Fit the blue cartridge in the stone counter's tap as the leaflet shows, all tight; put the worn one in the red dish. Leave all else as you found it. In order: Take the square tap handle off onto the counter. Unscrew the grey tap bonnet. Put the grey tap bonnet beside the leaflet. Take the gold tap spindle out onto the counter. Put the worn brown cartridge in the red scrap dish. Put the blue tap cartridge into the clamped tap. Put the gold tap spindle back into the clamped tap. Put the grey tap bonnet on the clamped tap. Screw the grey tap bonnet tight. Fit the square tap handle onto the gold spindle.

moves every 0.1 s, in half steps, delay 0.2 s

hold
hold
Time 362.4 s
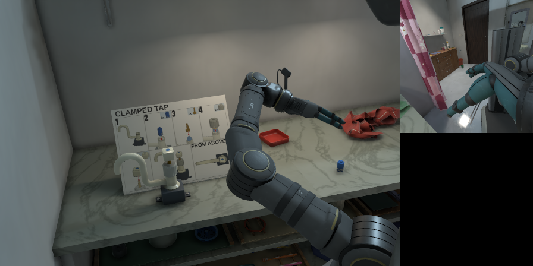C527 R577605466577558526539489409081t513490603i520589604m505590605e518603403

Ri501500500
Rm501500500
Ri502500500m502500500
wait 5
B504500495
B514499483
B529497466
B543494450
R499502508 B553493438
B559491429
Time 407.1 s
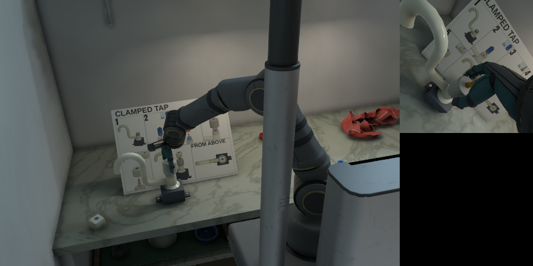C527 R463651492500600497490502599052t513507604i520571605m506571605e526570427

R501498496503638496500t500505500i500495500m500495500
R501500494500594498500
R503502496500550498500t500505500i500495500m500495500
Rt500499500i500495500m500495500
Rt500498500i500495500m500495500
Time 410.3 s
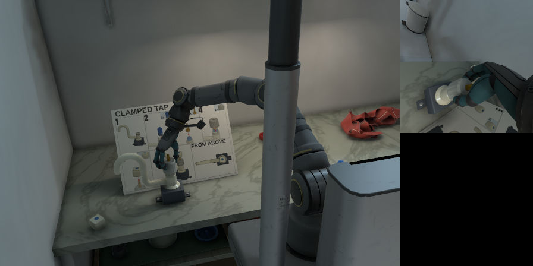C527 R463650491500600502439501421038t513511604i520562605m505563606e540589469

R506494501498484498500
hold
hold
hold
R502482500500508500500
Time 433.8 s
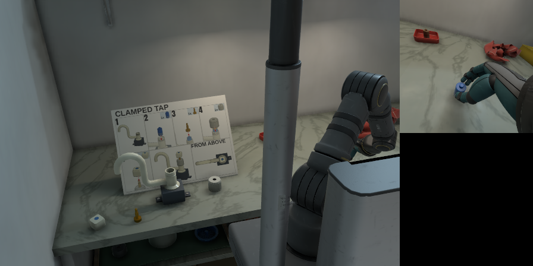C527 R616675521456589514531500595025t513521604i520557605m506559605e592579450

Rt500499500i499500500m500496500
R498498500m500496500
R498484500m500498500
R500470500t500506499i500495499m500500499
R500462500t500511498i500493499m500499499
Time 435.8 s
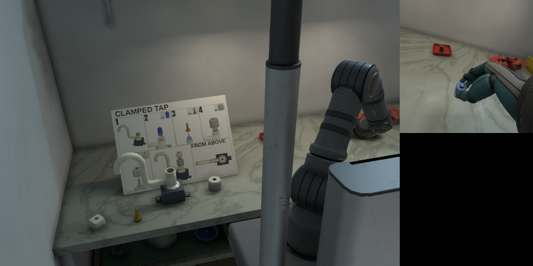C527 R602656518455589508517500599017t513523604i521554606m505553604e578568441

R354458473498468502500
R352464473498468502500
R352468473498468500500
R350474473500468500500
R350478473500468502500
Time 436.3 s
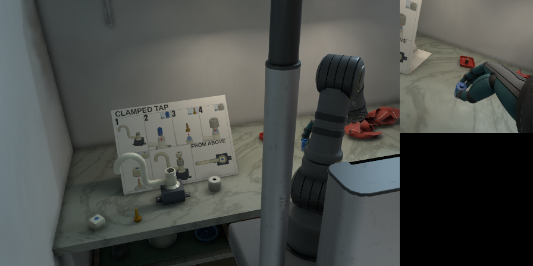C527 R577647514454589499498500600017t513523604i520554606m505553604e568563433

R350482473500468502500
R350484473500468502500
R348486473500468500500
R349488471500468500500
R349490471500468500500
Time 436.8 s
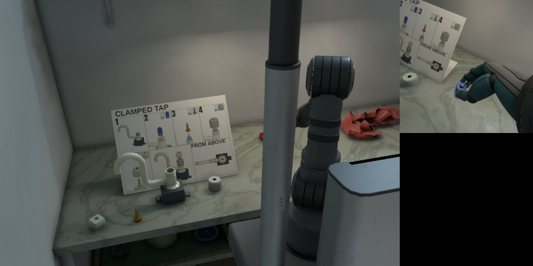C527 R548643508455589490477500597017t513523604i520554606m505553604e560561425

R349494471500468502500
R350496473500468502500
R348498473500468502500t501510497i499491497
R348500473500470502500
R348502473500470502500
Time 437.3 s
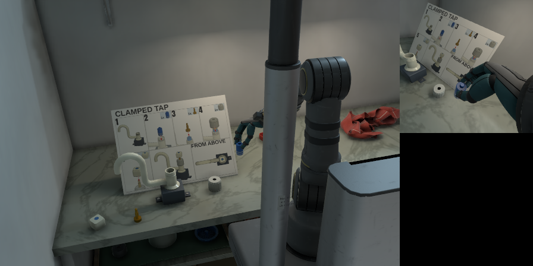C527 R520642503459589481457500590017t513523604i520554606m505553604e557561422

R348506473500470502500
R350508473500468500500
R350510473500468500500
R356514474500470502500
R366516475500474502500
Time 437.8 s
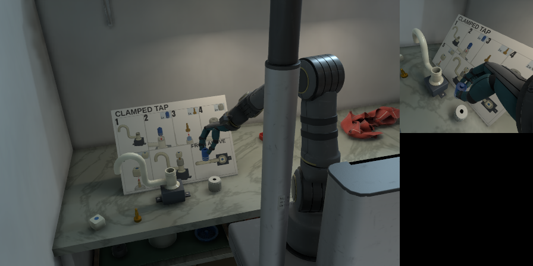C527 R491642497463589472440500580017t513523604i520554605m505553604e555562431

R392516481502478502500
R419514487502484502500
R452510493
R476506497
R492502501500498500500
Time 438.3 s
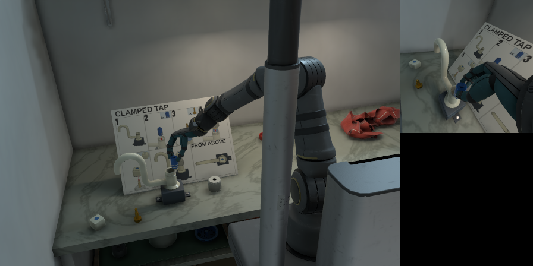C527 R467645492469589466427500568017t512523604i520554605m505553604e550566444

hold
hold
R502498500
hold
R502498500
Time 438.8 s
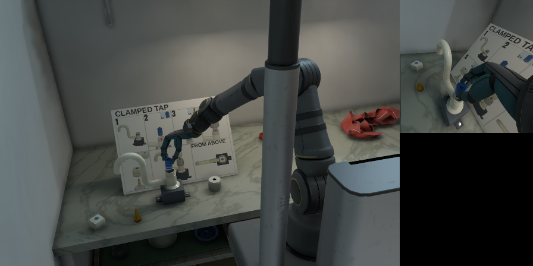C527 R463646492470589466425500566017t512523604i520554605m505553604e549567446

hold
hold
hold
hold
R504498503
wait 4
R503508505
R503518505502500502500
R505528505
R504534503
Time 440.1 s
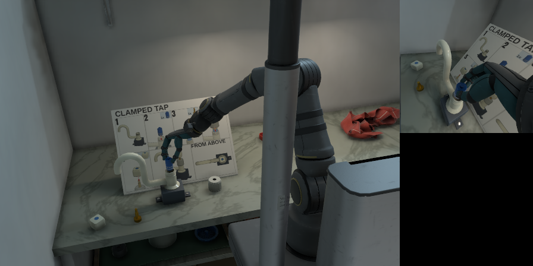C527 R464646492469589466425500566017t512523604i520554605m505553604e549567446

R504536503
R502534500
R502524500
hold
hold
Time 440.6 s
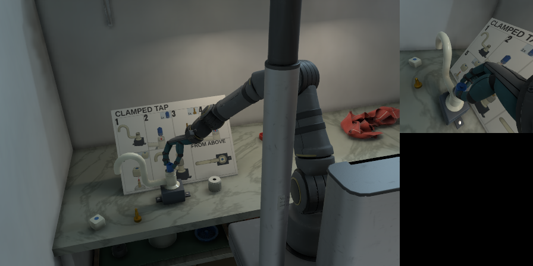C527 R464653492469589466425499566017t513523604i520554605m505553604e550570450

hold
hold
R502502502t501505499i499496499m500499500
Rt500501500i500500501m500500501
Rt500499500i500501500m500501500
R502498500t500498500i500501500m500502500
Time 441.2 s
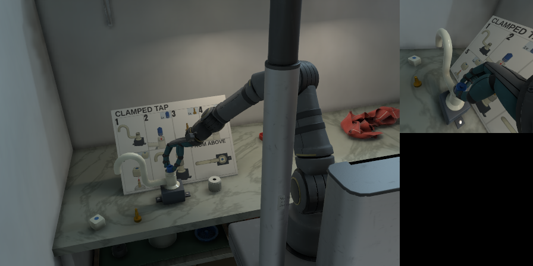C527 R464654492469589466425499566018t513523604i520554605m505552604e550570451

R502482500t500498500i500502499m500503500
R505462495502498498500t500498500i500503500m500504501
R505440477509490495500t500494500i500508500m500509501
R504432454515480492500t500503500i500499500m500501501
R486448427522472489500t501506499i500495499m500498500
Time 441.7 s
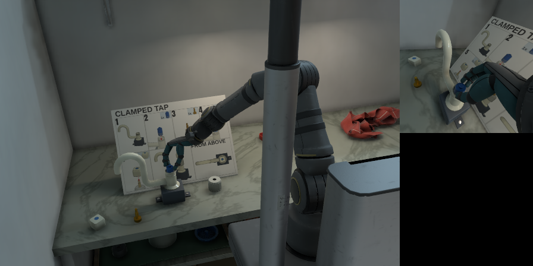C527 R464651492469589467425499566024t512520604i520557606m505556604e550568447

R463472406526468486500t500504500i500496499m500498500
R437508400529464484500t500502500i500498500
R419536402531462484500t500505499i500498499m500498499
R409564415532460484500t500501500i500501500m501500500
R405580426532460484500t500504499i500498499m500497499
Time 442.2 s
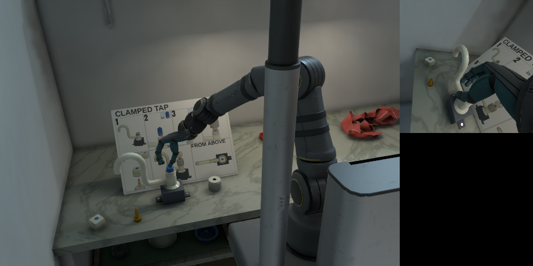C527 R461644480480595475415497553021t513522604i520555605m505557605e549564438

R409590443531462484500t501506498i499497499m500496499
R417590456528464486500t501508498
R433580472524472489500t500496501i500502501m500501501
R452564485519478493500
R473540494513486496500t499493502
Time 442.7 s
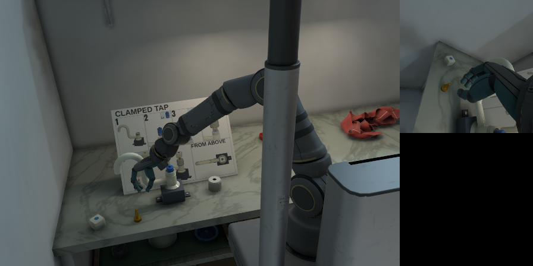C527 R442660466497600493404499527009t514530602i519552604m505552604e530572442

R486520498
hold
R500502500
hold
hold
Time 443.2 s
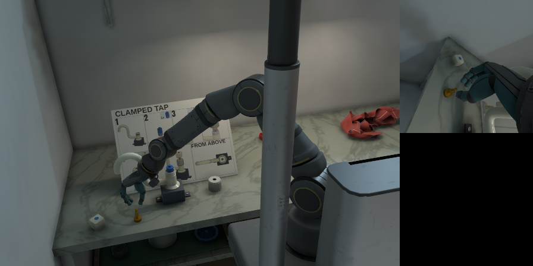C527 R437667465500600500402500519020t513523604i520555605m505555605e525575442

hold
R502516500
R500532500
R500548500
R500552500t500503500i500498500m500498500
R502550500t500506500i500495500m500495500
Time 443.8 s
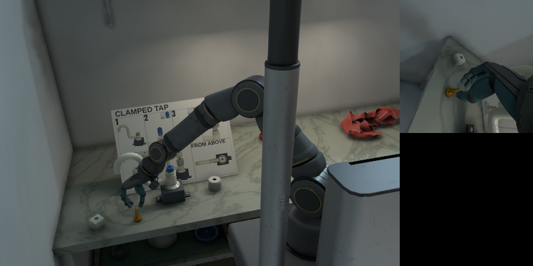C527 R437671464500600500402500519020t513523604i520555605m505555605e524577443

R502544500
R502530502t500505500i500495500m500495500
Rt500505500i500495500m500495500
Rt500505500i500495500m500495500
Rt500505500i500495500m500495500
